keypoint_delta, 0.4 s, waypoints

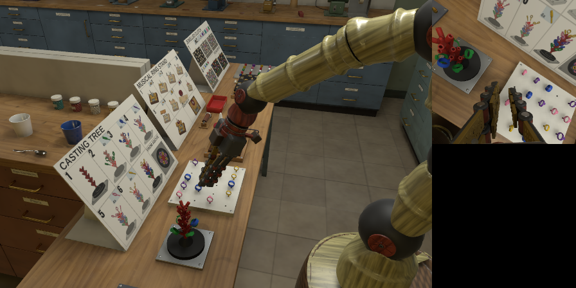R -27 610 755, -41 91 2, -35 -17 92, 16. Base. Camera 1594, 0 55 84, 100 0 0

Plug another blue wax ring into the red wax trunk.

R465527556517507505551518510
